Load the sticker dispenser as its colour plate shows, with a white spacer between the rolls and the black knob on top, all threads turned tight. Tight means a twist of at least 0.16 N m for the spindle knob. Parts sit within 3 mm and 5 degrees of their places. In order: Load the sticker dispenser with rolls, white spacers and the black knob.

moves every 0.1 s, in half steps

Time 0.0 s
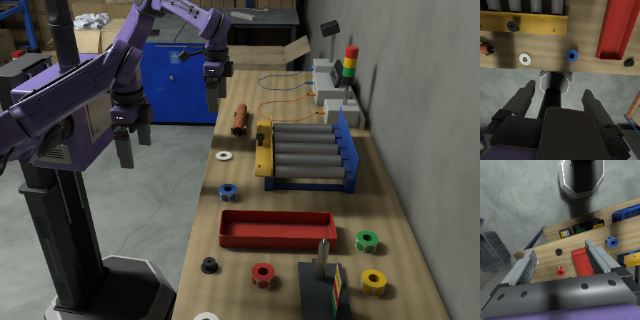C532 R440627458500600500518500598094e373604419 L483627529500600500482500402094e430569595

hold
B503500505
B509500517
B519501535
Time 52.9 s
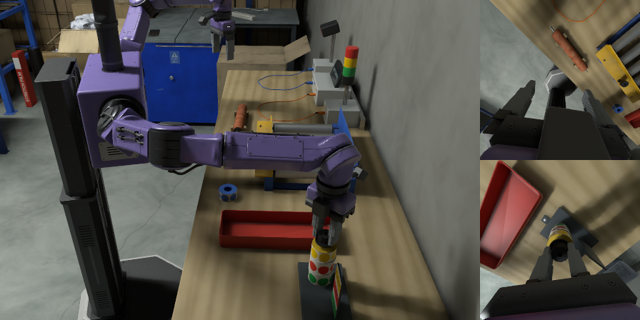C532 R548665430500600500570500428031e464609438 L483628639500600500553500415094e407586673

R500502502500554500500e507436533
R500500500500542500500e506432538
R500500498
hold
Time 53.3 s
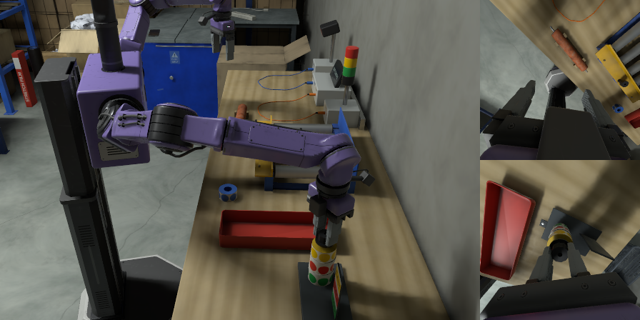C532 R548665430500600500553500415031e465601443 L483628639500600500553500415094e407586673

hold
hold
hold
R500500498500502500513
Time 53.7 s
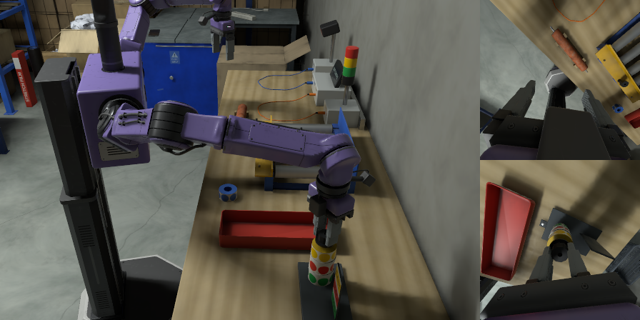C532 R548665430500600500552500415033e466600443 L483627639500600500553500415094e407586673

hold
R500500500500498500500
R500498500500460498500e498494502
R500498502500410498500
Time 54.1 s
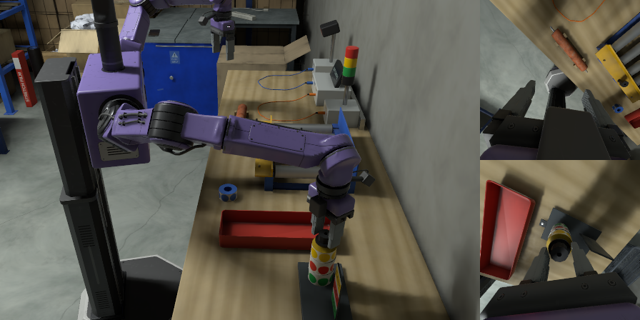C532 R548665430500600500558500419044e465600443 L483627639500600500553500415094e407586673

R500498502500366498500
R500498500500342500500e495522485
R500500500500332500500
R500500498500328500500
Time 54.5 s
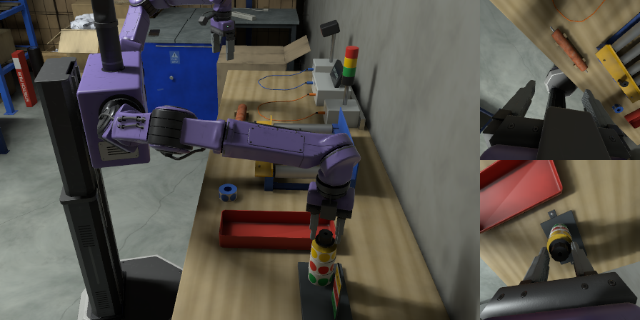C532 R548665430500600500599500485044e465602442 L483627639500600500553500415094e407586673

R500500500500328500500e495530485
R500500500500328500500
R500498500500328498500
R500500498500326498500
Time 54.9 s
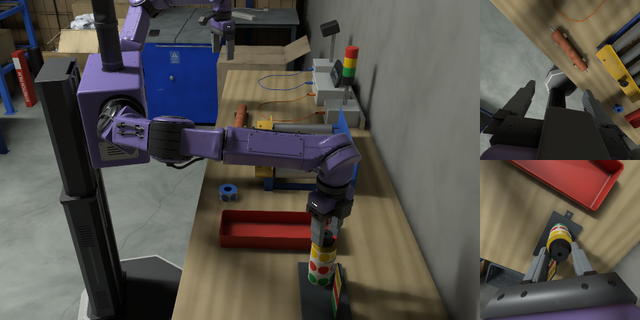C532 R548665430500600501574500567044e464606440 L483628639500600500553500415094e407586673

R500500500500326498500e496524488
R498500500498326500500
R498500500498328500500
R498500500498328500500
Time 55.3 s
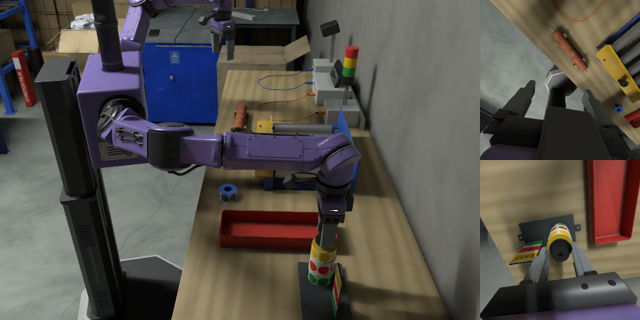C532 R548665430500600500493500600044e464610438 L483627639500600500553500415094e407586673

R500500500500328500500
R500500500500328500500e499522494
R500500500500328498500
R500500500500328498500
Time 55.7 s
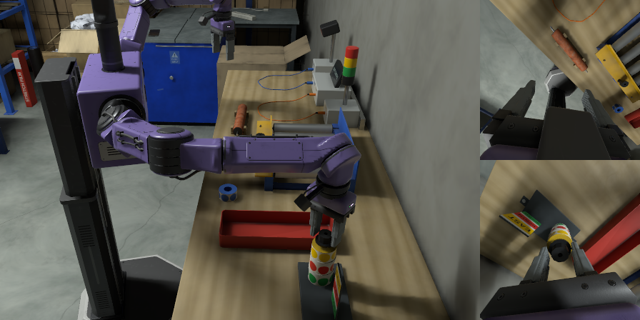C532 R548665430500600500418500557044e464612437 L483628639500600500553500415094e407586673

R500500500500326498500
R500500500500326500500
R500500500500326500500
R500500500498328500500
